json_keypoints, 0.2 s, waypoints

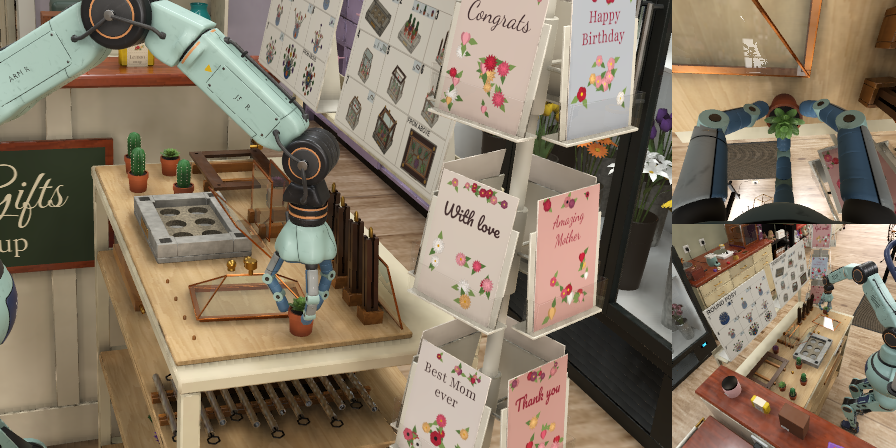R 484 -309 907, 1 0 -100, 83 -56 1, 41, tips 0 -28 146, 25 14 147, -25 14 147. Base. Camera 3 -1603 1617, 35 86 -38, 93 -35 7
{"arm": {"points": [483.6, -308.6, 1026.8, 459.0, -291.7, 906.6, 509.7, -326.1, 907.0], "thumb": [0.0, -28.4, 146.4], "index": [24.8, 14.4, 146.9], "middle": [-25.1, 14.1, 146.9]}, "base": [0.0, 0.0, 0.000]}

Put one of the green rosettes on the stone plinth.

{"arm": {"points": [483.6, -308.7, 1027.2, 465.5, -296.0, 907.0, 503.7, -321.7, 907.4], "thumb": [0.0, -26.6, 146.3], "index": [22.1, 12.2, 146.5], "middle": [-21.1, 12.1, 146.0]}, "base": [0.2, 0.4, -0.001]}
